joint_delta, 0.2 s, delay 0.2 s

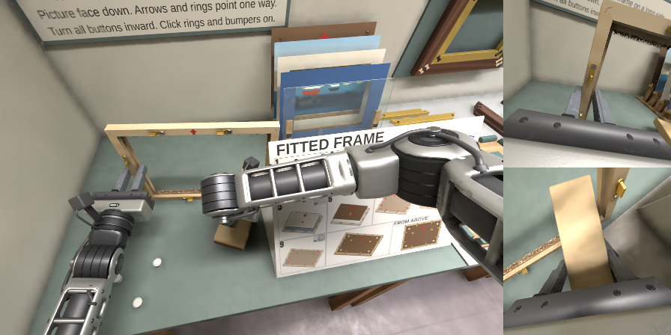R joints 70 0 -106 92 -135 83 113, 394 58 39, 41 -7 -91, -20 -98 -2, 71. L joints -27 4 9 115 -3 1 11, 427 304 124, 99 11 1, 11 -99 0, 21. Torso joints 484. Base. Head 5 50. Camera 117 6 533, 64 6 -77, 9 -100 0

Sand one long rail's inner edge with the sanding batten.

R475472488560479561575490 L501501500498501498501479 B500500500
